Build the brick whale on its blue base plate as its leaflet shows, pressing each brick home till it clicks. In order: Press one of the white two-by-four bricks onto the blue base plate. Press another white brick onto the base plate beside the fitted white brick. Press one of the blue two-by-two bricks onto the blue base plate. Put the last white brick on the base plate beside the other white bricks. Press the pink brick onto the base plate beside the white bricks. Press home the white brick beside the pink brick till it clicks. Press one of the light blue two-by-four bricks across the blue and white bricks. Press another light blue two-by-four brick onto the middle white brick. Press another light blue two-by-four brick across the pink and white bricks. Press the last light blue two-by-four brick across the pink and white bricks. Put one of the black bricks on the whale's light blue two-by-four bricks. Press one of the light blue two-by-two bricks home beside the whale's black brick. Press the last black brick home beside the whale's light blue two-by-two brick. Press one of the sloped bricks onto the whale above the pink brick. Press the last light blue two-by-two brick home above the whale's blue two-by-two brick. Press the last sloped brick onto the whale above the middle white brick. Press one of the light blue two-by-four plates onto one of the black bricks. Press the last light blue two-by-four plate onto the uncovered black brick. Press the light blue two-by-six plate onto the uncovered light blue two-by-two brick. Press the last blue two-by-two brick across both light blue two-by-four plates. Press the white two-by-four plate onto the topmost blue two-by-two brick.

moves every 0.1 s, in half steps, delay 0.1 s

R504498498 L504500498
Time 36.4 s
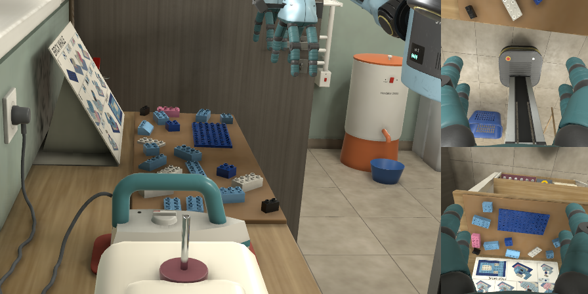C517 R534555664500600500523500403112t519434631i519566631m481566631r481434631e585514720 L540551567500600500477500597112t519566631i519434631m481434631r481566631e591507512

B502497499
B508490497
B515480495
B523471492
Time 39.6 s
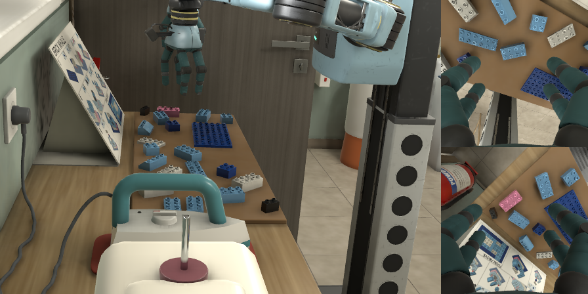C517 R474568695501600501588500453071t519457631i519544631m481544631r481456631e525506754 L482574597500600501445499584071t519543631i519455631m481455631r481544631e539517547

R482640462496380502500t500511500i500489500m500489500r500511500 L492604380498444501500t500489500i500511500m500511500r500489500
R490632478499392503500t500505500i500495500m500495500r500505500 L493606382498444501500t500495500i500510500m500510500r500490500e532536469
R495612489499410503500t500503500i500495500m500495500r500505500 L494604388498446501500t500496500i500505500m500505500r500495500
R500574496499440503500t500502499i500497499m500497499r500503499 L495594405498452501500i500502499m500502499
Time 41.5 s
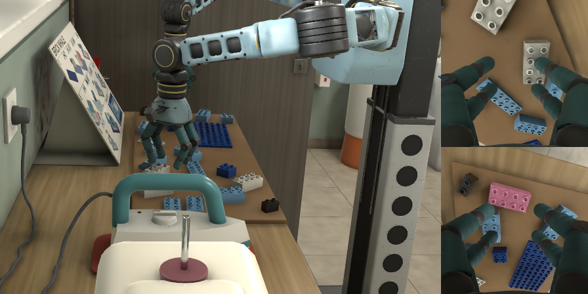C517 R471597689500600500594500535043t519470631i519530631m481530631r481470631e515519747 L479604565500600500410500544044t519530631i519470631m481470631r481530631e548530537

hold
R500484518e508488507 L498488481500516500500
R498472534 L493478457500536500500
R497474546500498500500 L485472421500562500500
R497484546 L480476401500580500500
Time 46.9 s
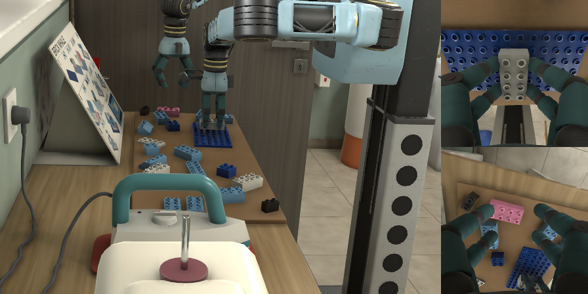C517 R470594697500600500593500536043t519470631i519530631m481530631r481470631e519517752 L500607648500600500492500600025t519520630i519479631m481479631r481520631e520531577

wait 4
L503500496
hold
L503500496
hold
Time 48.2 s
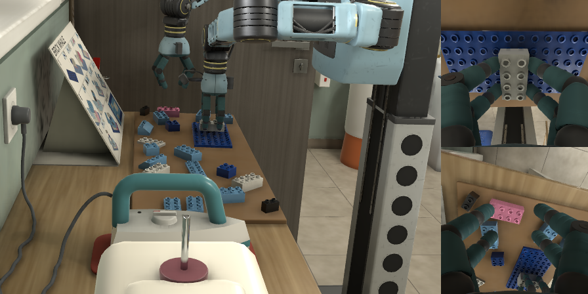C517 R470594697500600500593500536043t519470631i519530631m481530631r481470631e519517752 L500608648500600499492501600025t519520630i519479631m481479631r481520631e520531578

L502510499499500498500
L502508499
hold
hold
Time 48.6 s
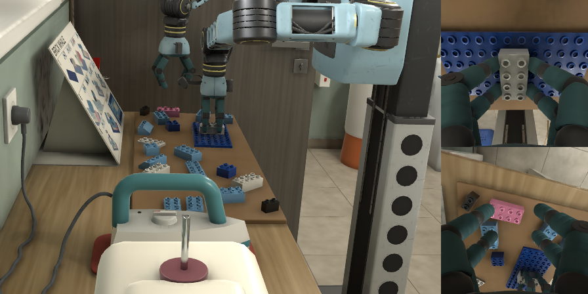C517 R470594697500600500593500536043t519470631i519530631m481530631r481470631e519517752 L500610648501600498492502600025t519520630i519479631m481479631r481520631e520532579

hold
L500496500
L500492500
L500496500
L502502499
L504514498
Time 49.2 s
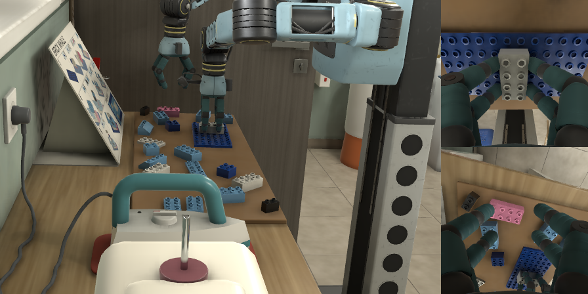C517 R470594697500600500593500536043t519470631i519530631m481530631r481470631e519517752 L500609648501600498492502600025t519520630i519479631m481479631r481520631e520532579

L504522498
L504526498
L504532498
Lt500476489m500537479
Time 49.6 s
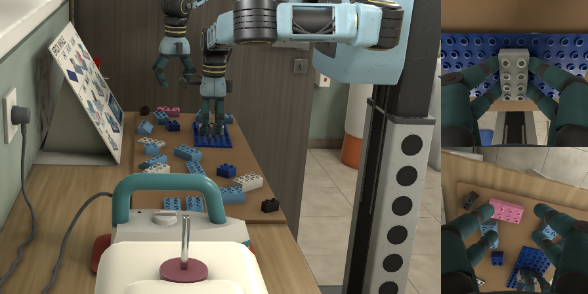C517 R470594697500600500593500536043t519470631i519530631m481530631r481470631e519517752 L500610648501600498492502600025t519520630i519479630m481479630r481520630e520533579

L503524496
L503514496
L503504496
L503500496
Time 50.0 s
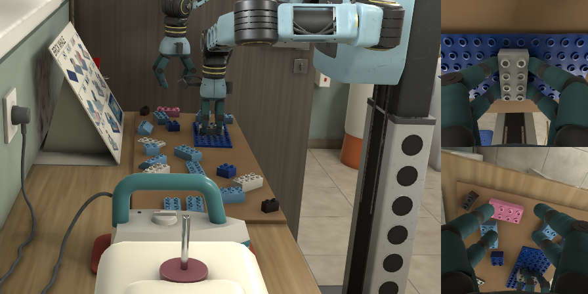C517 R470594697500600500593500536043t519470631i519530631m481530631r481470631e519517752 L500611648501600498492502600025t519519630i519478630m481479630r481520630e520533579

hold
hold
hold
R506500471 Lt500487495i500521492m500521492r500480492
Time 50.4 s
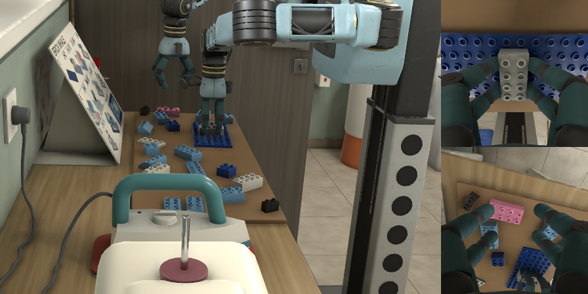C517 R470594697500600500593500536043t519470631i519530631m481530631r481470631e519517752 L500611648501600498492502600025t519519630i519479630m481479630r481520630e520533579

R508504443 L504500498t500499500i500499500m500499500r500499500
R510516427 L503498496t500502500i500498500m500498500r500502500
R509528430 L503494496t500504500i500496500m500496500r500504500
R508526452 L503470496504500503500t500511500i500490500m500490500r500511500
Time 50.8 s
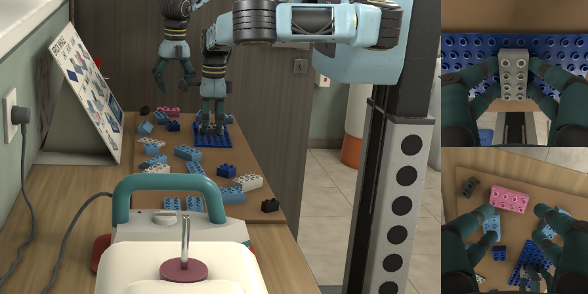C517 R471595689500600500593500536043t519470631i519530631m481530631r481470631e516517748 L500611648502600498492502600029t519522630i519476631m481476631r481522631e520533579

L503442496504500505500t500526501i500476500m500476500r500526500
L497414479504504505500t500522501i500480500m500479500r500522500
L491406458503510501500t500514500i500486500m500486500
L481426418500516500500t500504500r500506500
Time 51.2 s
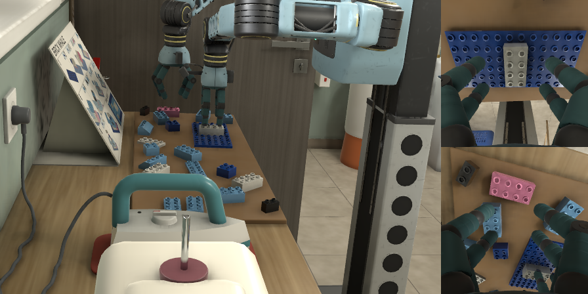C517 R471598684500600500593500536043t519470631i519530631m481530631r481470631e513518744 L499601646499600500493500600071t519544631i519457631m481457631r481543631e521529576

L470456386499520498500m500498500
L464484362499522498500
L463498352499524498500
L463508352500526500500
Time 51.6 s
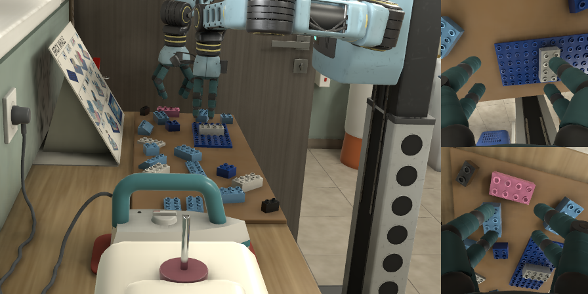C517 R471598684500600500593500536043t519470631i519530631m481530631r481470631e513518744 L494594628500600501505499600075t519546631i519454631m481454631r481546631e526525562

L465514351498526501500e558508422
R502498499 L464518353498524501500e555508434
L463518352498524501500e551508445
L462520354498524501500
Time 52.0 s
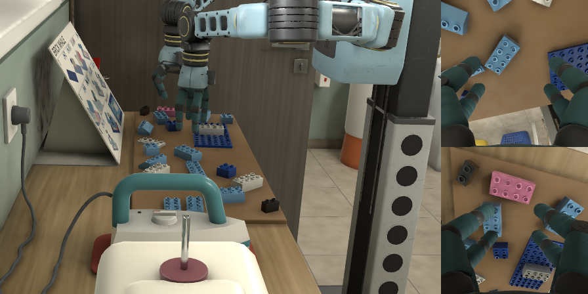C517 R471598684500600500593500536043t519470631i519530631m481530631r481470631e513518744 L487596604500600501519499598076t519546631i519454631m481454631r481546631e536527548

L462524354498526501500
L463528356498526501500
L465530360498524501500
L471532381498520501500
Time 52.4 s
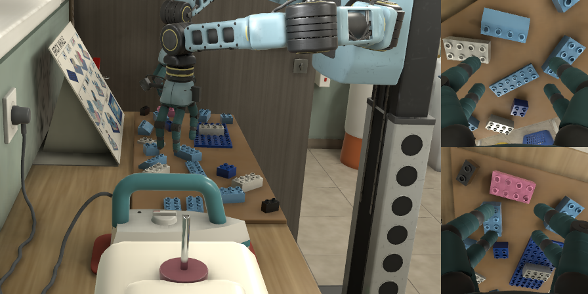C517 R471598684500600500593500536043t519470631i519530631m481530631r481470631e513518744 L482600583500600501532499595076t519546631i519454631m481454631r481546631e544529541

L479530408498516501500
R503500501 L487522444
hold
L498502492498502501500
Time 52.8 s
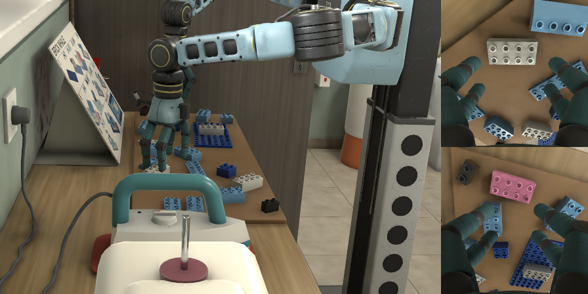C517 R471598684500600500593500536043t519470631i519530631m481530631r481470631e513518744 L477605565500600501541499591076t519546631i519454631m481454631r481546631e547532538

hold
hold
hold
L501508506
L502518508
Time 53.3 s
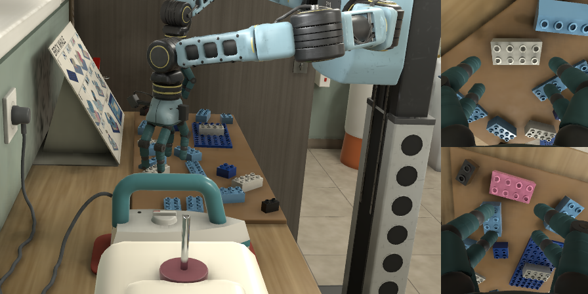C517 R471598684500600500593500536043t519470631i519530631m481530631r481470631e513518744 L477605565500600500542500591076t519546631i519454631m481454631r481546631e547532538

L502528508
L503532505
L501530502
L501522502
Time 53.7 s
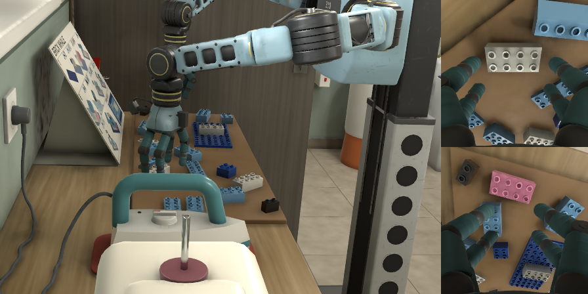C517 R471598684500600500593500536043t519470631i519530631m481530631r481470631e513518744 L477610566500600500542500591076t519546631i519454631m481454631r481546631e546533539

L503514501
hold
hold
hold
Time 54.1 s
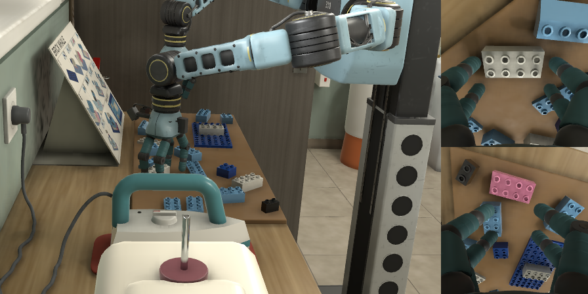C517 R471598684500600500593500536043t519470631i519530631m481530631r481470631e513518744 L477612566500600500542500591076t519546631i519454631m481454631r481546631e545535540

hold
hold
L501498502
hold
L502496504
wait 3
Lt500495500i500506500m500506500r500495500
Lt500488500i500512500m500512500r500489500
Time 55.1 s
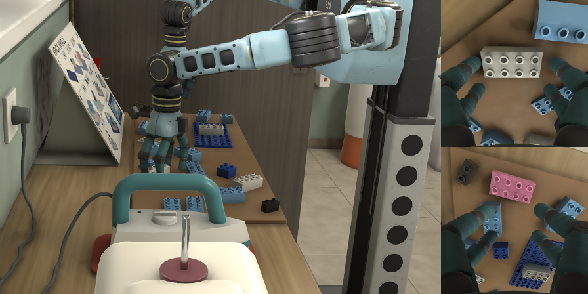C517 R471598684500600500593500536043t519470631i519530631m481530631r481470631e513518744 L477612566500600500542500591076t519546631i519454631m481454631r481546631e545535540

Li500512500m500512500r500489500
Lt500489500i500512500m500512500r500489500
Lt500501500i500499500m500512500r500488500
Lm500512500r500488500
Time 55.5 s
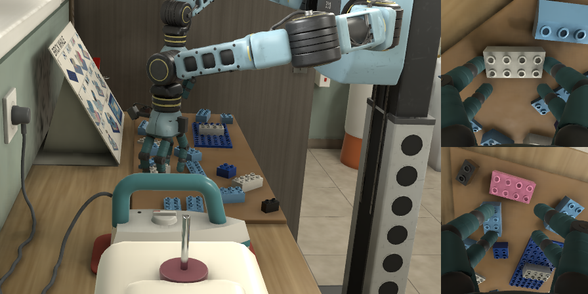C517 R471598684500600500593500536043t519470631i519530631m481530631r481470631e513518744 L476612566500600500542500591060t519537631i519462631m481465631r481536631e545535540

Lt500494499i500509499m500506499r500493499
Lt500482497i500527495m500519494r500481494
Lt500472492i500541487m500531485r500469486
Lt500470491i500545484m500532483r500468484
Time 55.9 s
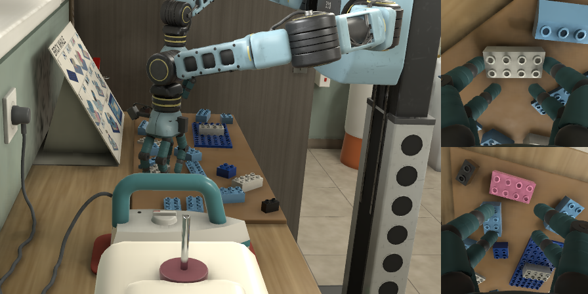C517 R471598684500600500593500536043t519470631i519530631m481530631r481470631e513518744 L476612566500600500542500591060t519537631i519461631m481475631r481526631e545535540

Lt500467490i500548481m500525487r500475487
Li500549481m500514493r500485493
Li500548481r500486493
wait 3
L503494501
L503468501
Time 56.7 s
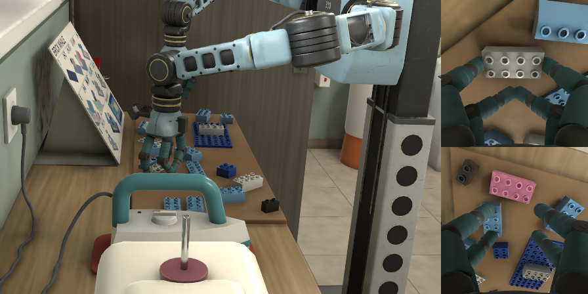C517 R471598684500600500593500536043t519470631i519530631m481530631r481470631e513518744 L477612566500600500542500591056t519535630i519462631m481495624r481506624e545535540

Re498500496 L504442509500506500500e503474496
L518430547500524500500e502468499
L535436592500544500500e494472505
L547452628500558500500e481476516
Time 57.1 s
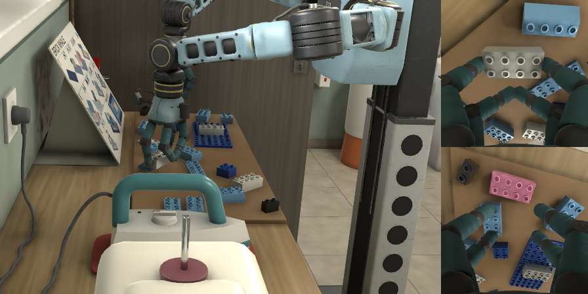C517 R471598684500600500593500536043t519470631i519530631m481530631r481470631e513518744 L478604570500600500548500588056t519535630i519462631m481495624r481506624e546531539

L553468645500562500500e473484522
L556484652499564498500e459488535
L558492656499566498500
L558500656502566499500
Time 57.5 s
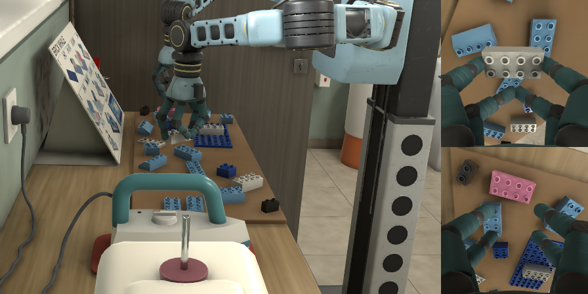C517 R471598684500600500593500536043t519470631i519530631m481530631r481470631e513518743 L486599593499600500575501566056t519535630i519462631m481495624r481506624e543528542

L558502656502566499500
L560508655502566499500
L558512652502564499500
L551520631502556499500
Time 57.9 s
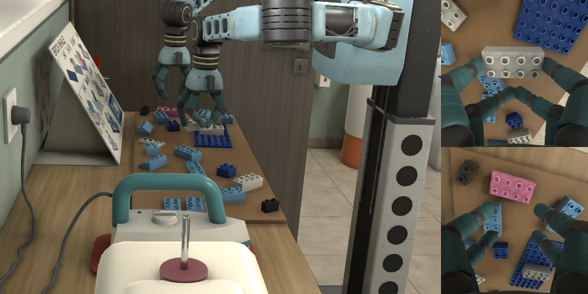C517 R471598684500600500593500536043t519470631i519530631m481530631r481470631e513518744 L495599618499600499594501534056t519535630i519462631m481495624r481506624e533528552

L541524605502546499500
L526518565502530499500
L515510533
hold
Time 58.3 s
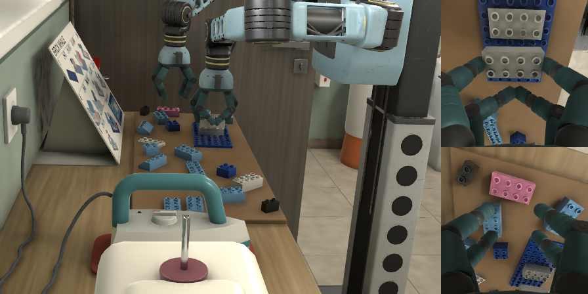C517 R471598684500600500593500536043t519470631i519530631m481530631r481470631e513518744 L501602635500600499600500510056t519535630i519462631m481495624r481506624e526530564

hold
hold
hold
L499506498
L500514496
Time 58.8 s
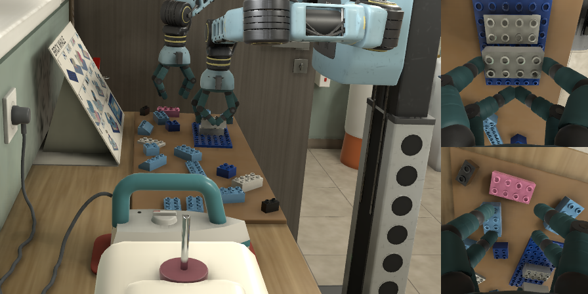C517 R471598684500600500593500536043t519470631i519530631m481530631r481470631e513518744 L502603635500600500600500508056t519535630i519462631m481495624r481506624e525530565

L500522496
L501526497
L501522502
L502518504
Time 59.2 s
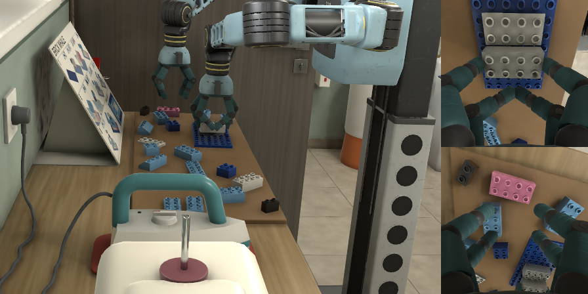C517 R471598684500600500593500536043t519470631i519530631m481530631r481470631e513518744 L501606635500600500600500509056t519535630i519462631m481495624r481506624e525532565

L503514501
L503512501
L502510499
L502508499
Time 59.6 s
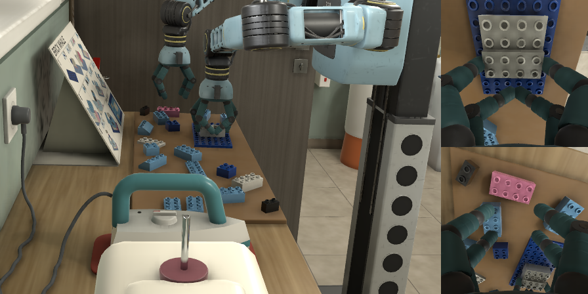C517 R471598684500600500593500536043t519470631i519530631m481530631r481470631e513518744 L501609635500600500600500508056t519535630i519462631m481495624r481506624e525533565

hold
hold
hold
L502510499
L502518499
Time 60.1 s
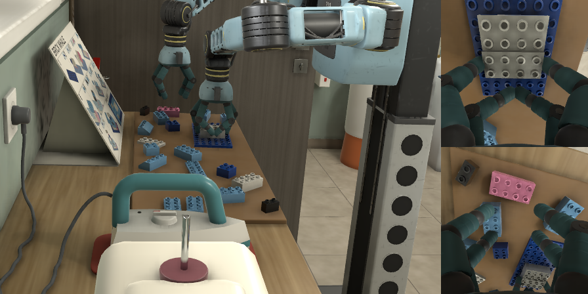C517 R471598684500600500593500536043t519470631i519530631m481530631r481470631e513518744 L501610635500600500600500508056t519535630i519462631m481495624r481506624e525534565

L502524499
L502530499
hold
hold
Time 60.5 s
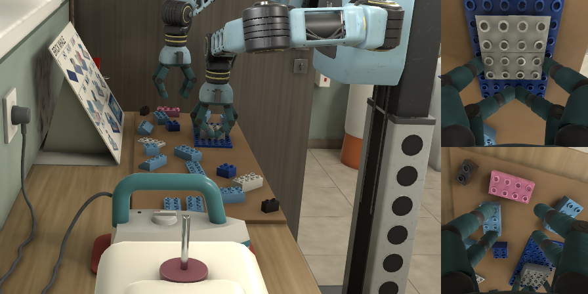C517 R472598684500600500593500536043t519470631i519530631m481530631r481470631e513518743 L501611635499600501600501509056t518534630i519462631m481495624r481506624e525535565

L500510500
L500500500e496490506
L500498500e496488506
Le496492506
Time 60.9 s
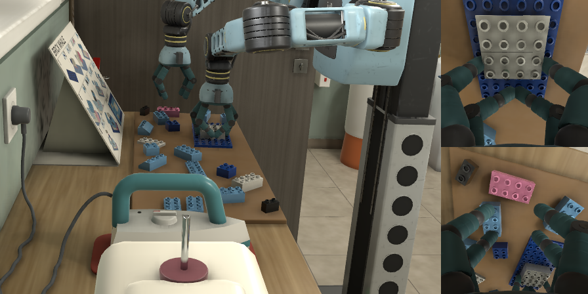C517 R471598684500600500593500536043t519470631i519530631m481530631r481470631e513518743 L501611635499600501600501508056t518534630i519462631m481495624r481506624e525534565

hold
L502500499
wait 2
L502500499t500483497i500527495m500507496r500492496
L502498499t499500500i500501500m500501500r500501500
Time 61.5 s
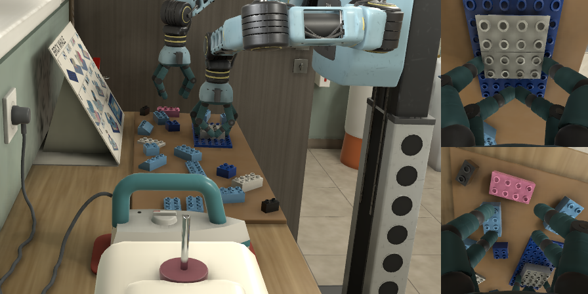C517 R471598684500600500593500536043t519470631i519530631m481530631r481470631e513519744 L501611635500600500600500508057t519535630i519461631m481495624r481506625e525533566

Lt500502500i500498500m500498500r500502500
L502492499t500504500i500496500m500496500r500504500
L502464499t500510500i500490500m500482504r500517503
L503436496500496500500t500517500i500483500m500467506r500532506
L506420484500476500500t500511500i500489500m500467506r500532505
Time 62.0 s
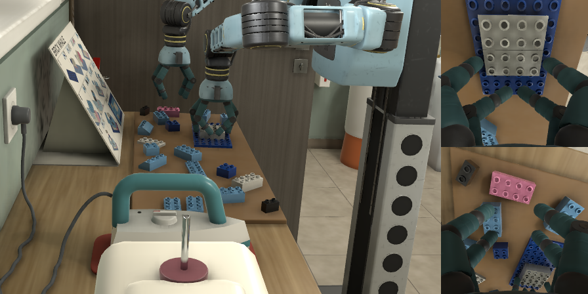C517 R471598684500600500593500536043t519470631i519530631m481530631r481470631e513519744 L501608635500600500600500509071t518542631i519455631m481486626r481515626e525532565

R503498496 L510424469500452500500t500501500i500498500m500475503r500524503
R505500478 L514446449500422500500i500506500m500486501r500513501
R508502452 L516472435500400500500i500507500m500493500
R514508416 L519492427499386498500m500496500r500503500
